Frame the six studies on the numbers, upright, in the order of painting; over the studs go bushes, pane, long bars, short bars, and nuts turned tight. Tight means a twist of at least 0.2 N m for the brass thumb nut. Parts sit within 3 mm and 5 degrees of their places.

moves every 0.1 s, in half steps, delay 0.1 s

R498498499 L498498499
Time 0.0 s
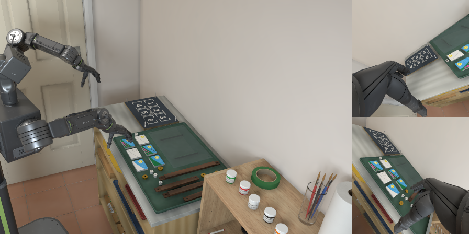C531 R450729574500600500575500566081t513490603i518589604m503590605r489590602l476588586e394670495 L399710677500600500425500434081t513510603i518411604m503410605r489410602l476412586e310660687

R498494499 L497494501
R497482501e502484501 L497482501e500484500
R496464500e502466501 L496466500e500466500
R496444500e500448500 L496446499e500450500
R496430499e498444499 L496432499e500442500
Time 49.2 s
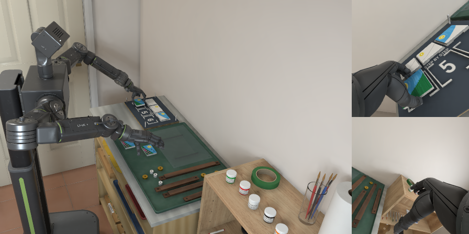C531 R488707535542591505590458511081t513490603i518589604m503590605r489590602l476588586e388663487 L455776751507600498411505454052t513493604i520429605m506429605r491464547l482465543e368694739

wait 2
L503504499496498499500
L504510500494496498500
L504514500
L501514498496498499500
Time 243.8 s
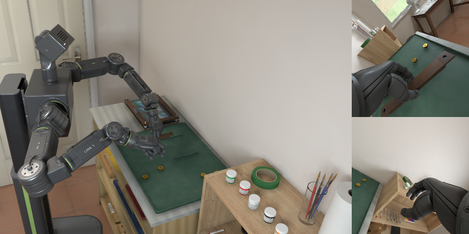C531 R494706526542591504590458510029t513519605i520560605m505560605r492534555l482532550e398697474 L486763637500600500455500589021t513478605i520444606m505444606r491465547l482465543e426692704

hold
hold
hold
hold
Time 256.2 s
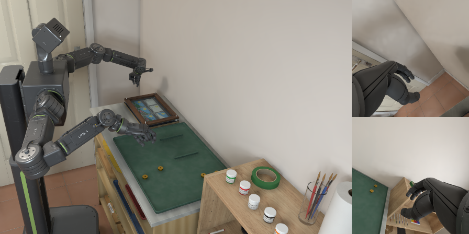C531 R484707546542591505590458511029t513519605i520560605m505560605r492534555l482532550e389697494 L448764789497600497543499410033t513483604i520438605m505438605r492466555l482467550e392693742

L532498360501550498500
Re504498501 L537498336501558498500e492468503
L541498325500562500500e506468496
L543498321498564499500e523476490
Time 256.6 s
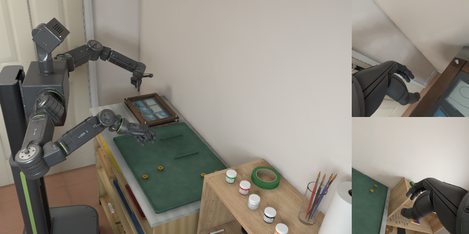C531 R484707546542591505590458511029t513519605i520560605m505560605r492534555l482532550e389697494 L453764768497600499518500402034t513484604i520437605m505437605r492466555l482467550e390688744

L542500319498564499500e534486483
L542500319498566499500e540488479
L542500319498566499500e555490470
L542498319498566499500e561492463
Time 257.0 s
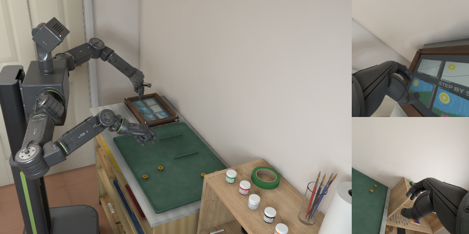C531 R484707546542591505590458510029t513519605i520560605m505560605r492534555l482532550e389697494 L460764740497600500484500401034t513484604i520437605m505437605r492466555l482467550e395686741

L544498320498564499500e572488453
L544498320498564499500e581476439
L544498320498564499500e585476430
L543498321498566499500e583486425
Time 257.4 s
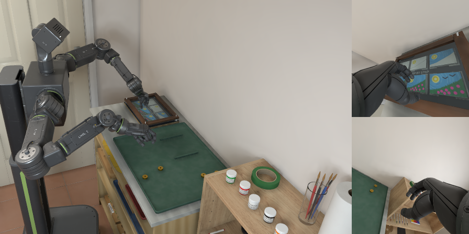C531 R484707546542591505590458510029t513519605i520560605m505560605r492534555l482532550e389697494 L468764712497600501451500413034t513484604i520437605m505437605r492466555l482467550e408683732

L541498321498566499500e577494422
L541500321496566499500e571500420
L541500321496564499500e570508413
L543500321496564499500e566508407
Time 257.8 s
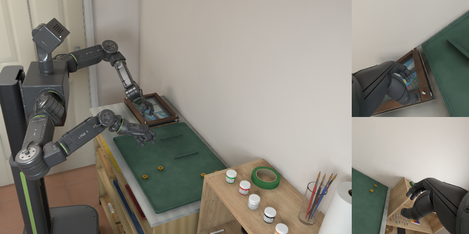C531 R484707545542591505590458510029t513519605i520560605m505560605r492534555l482532550e389697494 L475764684498600502423499436034t513484604i520437605m505437605r492466555l482467550e420683720

L543498321498566499500e559516407
L543498321499566497500
L543498321497566497500
L543498321497564497500e543522392
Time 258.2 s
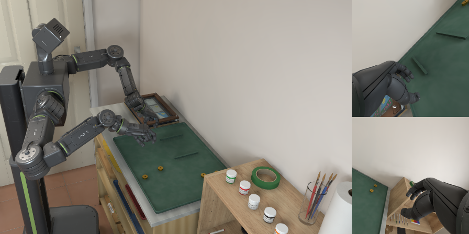C531 R484707545542591505590458510029t513519605i520560605m505560605r492534555l482532550e389697494 L482764656498600502406499466034t513484604i520437605m505437605r492466555l482467550e429685704

L543498321496564499500e539524388
L542498323496564499500e531520381
Re504498501 L543496321496566499500e524534381
L542500323496566499500e515566384
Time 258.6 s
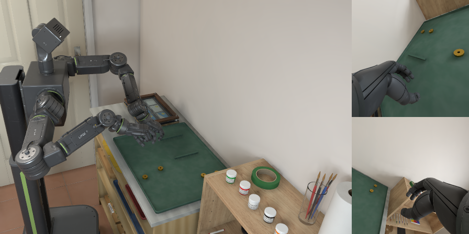C531 R484707545542591505590458510029t513519605i520560605m505560605r492534555l482532550e389697494 L489764628499600502400499500034t513484604i520437605m505437605r492466555l482467550e434688686

L540516335497560497500e503594386
L536536357497552497500e489612389
L524550398497538497500e481604409
L515552437496524499500e479584432
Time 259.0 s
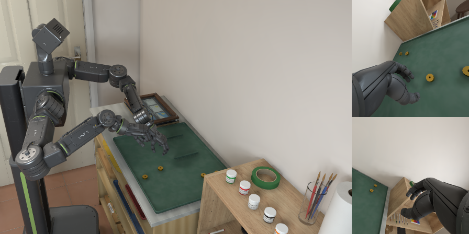C531 R484707545542591505590458510029t513519605i520560605m505560605r492534555l482532550e389697494 L495766605499600502404499529034t513484604i520437605m505437605r492466555l482467550e435699673

L506538472e485554460
Le490532481
hold
hold
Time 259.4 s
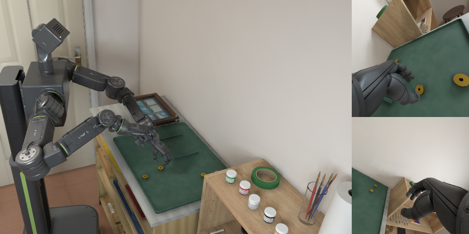C531 R484707545542591505590458510029t513519605i520560605m505560605r492534555l482532550e389697494 L497773596499600500408499539034t513484604i520437605m505437605r492466555l482467550e432710665

hold
hold
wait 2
L496498505
hold
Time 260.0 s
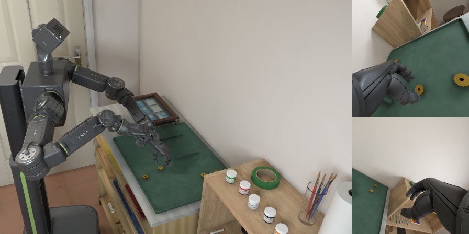C531 R484707545542591505590458510029t513519605i520560605m505560605r492534555l482532550e389697494 L498773597500600500408500539034t513484604i520437605m505437605r492466555l482467550e432710665

hold
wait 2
L499508502
L501516503
L499530502e486534486
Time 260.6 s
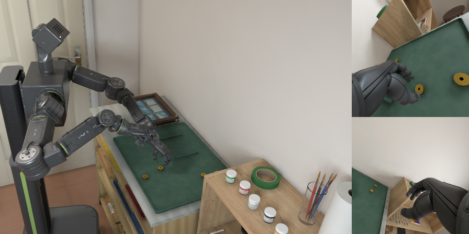C531 R484707545542591505590458510029t513519605i520560605m505560605r492534555l482532550e389697494 L498774597500600500408500539034t513484604i520437605m505437605r492466555l482467550e432711665

L497538501e482544485
L497540503e482544485
L497534503e485534483
L497522503
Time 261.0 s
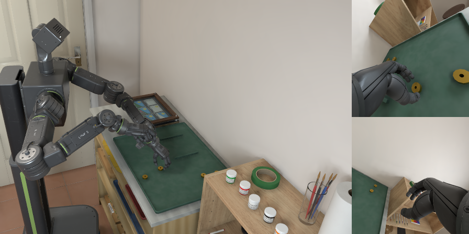C531 R484707545542591505590458510029t513519605i520560605m505560605r492534555l482532550e389697494 L498780597499600500408499539034t513484604i520437605m505437605r492466555l482467550e430717663

hold
hold
hold
L497498501
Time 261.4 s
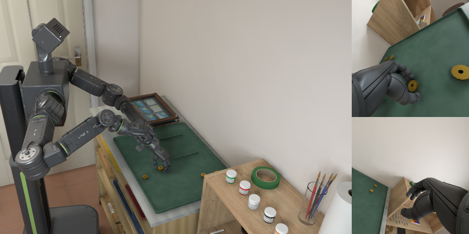C531 R484707545542591505590458510029t513519605i520560605m505560605r492534555l482532550e389697494 L498782597500600500408500539034t513484604i520437605m505437605r492466555l482467550e429718662

hold
Lt500495500i500504500m500504500
hold
Li500504500m500504500
Lt500497500i500504500m500504500
Lt500497500i500504500m500504500
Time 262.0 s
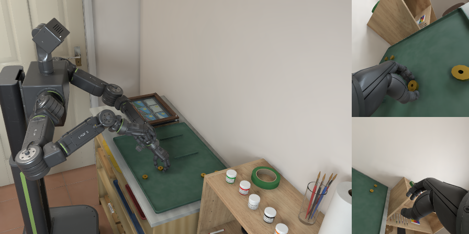C531 R484707545542591505590458510029t513519605i520560605m505560605r492534555l482532550e389697494 L498782597500600500408500539025t513479604i520442605m505441605r492466555l482467550e429718662

Li500504500m500504500
Lt500497500i500504500m500504500
Lt500502500i500499500m500505500
Lt500499500i500501500m500501500
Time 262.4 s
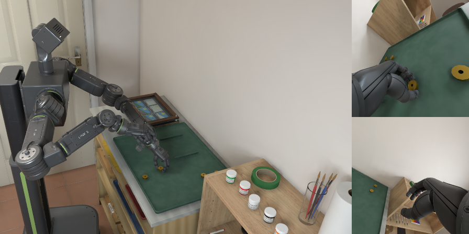C531 R484707545542591505590458510029t513519605i520560605m505560605r492534555l482532550e389697494 L498782597500600500408500539021t513478604i520445605m505445605r492466555l482467550e429718662

Lt501493499i499503499m500501499r500500499l501500499
Lt501489498i499504499m500501499r500500497l501500498
Lt500492498
L497494501t500493498m500503499l501500498
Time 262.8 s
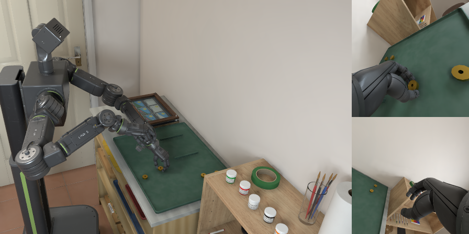C531 R484707545542591505590458510029t513519605i520560605m505560605r492534555l482532550e389697494 L498782597500600500408500539019t513477604i520445605m505446605r492466554l482467549e429718662

L497486501t500493498i500505499r500500498l501500498
L496470505t501492498m500504498r500500498
L496448511500498500500m500505498r500500498l500500498
L495442535500494500500t501491498r500500498l500500498
